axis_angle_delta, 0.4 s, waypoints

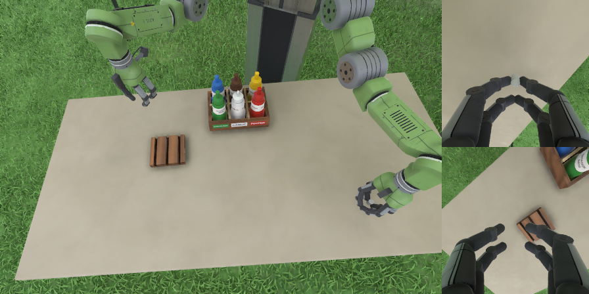R 509 -254 975, -2 0 -100, 6 100 0, 34, tips 19 -25 146, 18 25 146, -18 25 146, -18 -24 146. L 476 517 830, 16 -13 -98, 64 77 0, 10, tips 19 12 146, 18 -13 146, -18 -6 146, -18 5 146. Base. Camera 841 252 1595, -40 -26 -88, -46 88 -5

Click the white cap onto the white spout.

right position: 0.0 0.0 0.0; rotation: -0.57 -0.50 0.65 0.2; thumb: 0.0 0.0 0.0; index: 0.0 0.1 0.0; middle: 0.0 0.0 0.0; ring: 0.0 0.0 0.0
left position: 0.5 -14.6 5.6; rotation: -0.17 0.04 -0.98 2.3; gripper: 0.0; thumb: 0.0 -0.7 -0.3; index: 0.0 1.0 -0.4; middle: 0.0 0.8 -0.4; ring: 0.0 -0.8 -0.4
base: 0.0 0.0 0.0
